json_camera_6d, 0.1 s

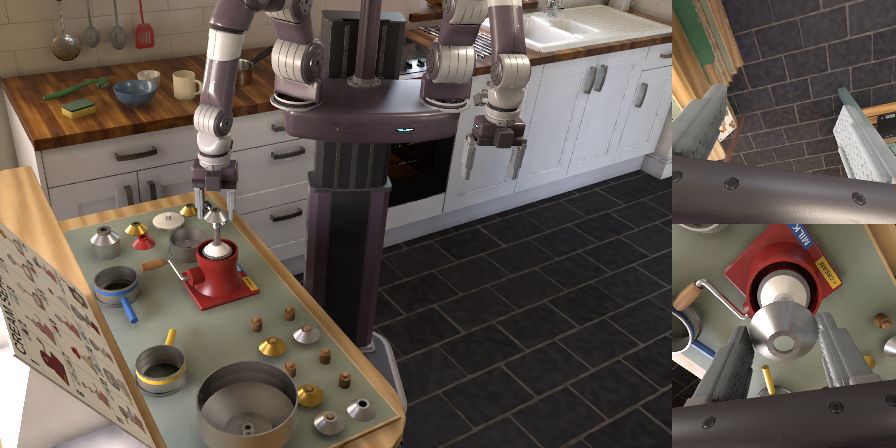R -268 -26 1505, -7 85 53, 100 4 7, 57. L 328 -111 1436, -6 84 53, 99 -1 14, 94. Base. Camera 1012, 6 -84 -53
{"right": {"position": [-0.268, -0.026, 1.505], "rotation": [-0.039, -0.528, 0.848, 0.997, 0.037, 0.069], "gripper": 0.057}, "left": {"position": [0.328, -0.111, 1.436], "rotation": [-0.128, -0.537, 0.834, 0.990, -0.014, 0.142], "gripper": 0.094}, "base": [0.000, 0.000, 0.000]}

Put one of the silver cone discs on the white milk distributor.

{"right": {"position": [-0.269, -0.008, 1.516], "rotation": [-0.038, -0.528, 0.848, 0.997, 0.037, 0.068], "gripper": 0.048}, "left": {"position": [0.328, -0.111, 1.436], "rotation": [-0.128, -0.536, 0.834, 0.990, -0.014, 0.142], "gripper": 0.094}, "base": [0.000, 0.000, 0.000]}
